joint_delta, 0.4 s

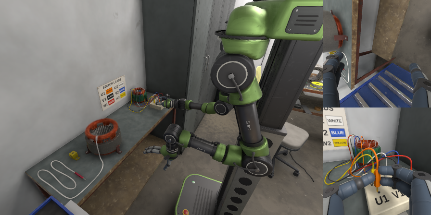R joints 21 -9 85 96 -35 -14, 590 -364 894, 89 -44 -10, -43 -90 10, 6, tips 0 -12 128, 12 11 130, -12 11 130. L joints 0 -32 129 0 -98 0, 350 220 869, 64 0 -77, -77 0 -64, 126, tips 0 75 145, 12 -74 147, -12 -74 147. Torso joints 676. Base. Camera 101 746 1578, 32 -78 -53, -92 -38 0

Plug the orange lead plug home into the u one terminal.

R501524436612493369494t500507496i500494497m500494497 B500500500
